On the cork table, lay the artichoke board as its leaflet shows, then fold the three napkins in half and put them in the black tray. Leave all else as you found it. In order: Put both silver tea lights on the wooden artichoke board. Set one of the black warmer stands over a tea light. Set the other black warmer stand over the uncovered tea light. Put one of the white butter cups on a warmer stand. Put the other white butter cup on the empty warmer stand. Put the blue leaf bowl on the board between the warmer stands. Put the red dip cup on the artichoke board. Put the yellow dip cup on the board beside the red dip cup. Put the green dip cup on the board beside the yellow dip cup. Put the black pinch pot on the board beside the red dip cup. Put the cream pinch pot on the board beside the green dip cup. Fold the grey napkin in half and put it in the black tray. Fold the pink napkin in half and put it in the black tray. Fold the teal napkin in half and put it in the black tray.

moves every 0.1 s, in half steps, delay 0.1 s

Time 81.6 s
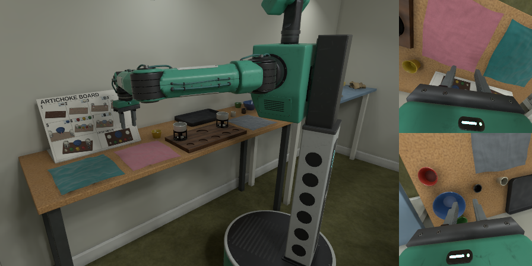C520 R596594715483597485426478436036e681530668 L418596533500600499432500427046e459533449

R553502583497498505500
R553504581497500505500
R550514577
R543528568498500502500
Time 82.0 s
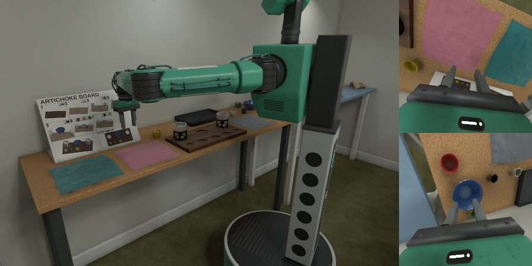C520 R607595733480596482428473436036e677531670 L418596533500600499432500427046e459533449

R522546537
R501558508e479504511 Le497500505
R491552491502500500500
R493536491
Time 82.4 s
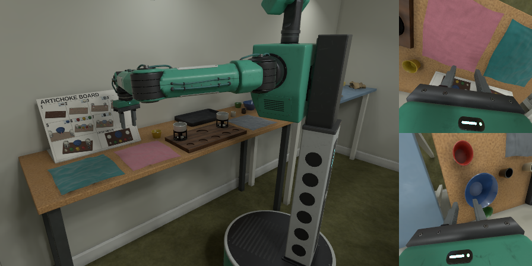C520 R611605740479596481428471436036e672533673 L418595533500600499432499427046e459533449

R497520492
hold
hold
hold
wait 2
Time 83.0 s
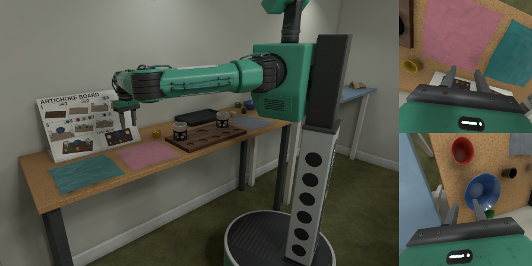C520 R610608739479596481428472436036e671533673 L418596533500600499432499427046e459533449

R499498496
hold
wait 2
R497514494500500500493
R495528493500500500487
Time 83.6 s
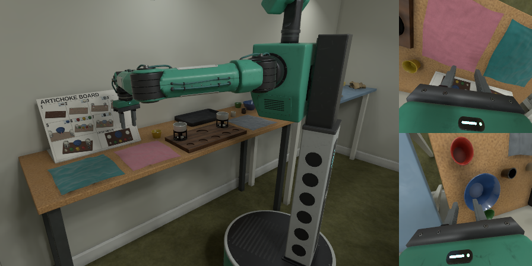C520 R609608739479596481428472436036e671533673 L418596533500600499432499427046e459533449

R490542489
R490546489
R490540489
R495528493
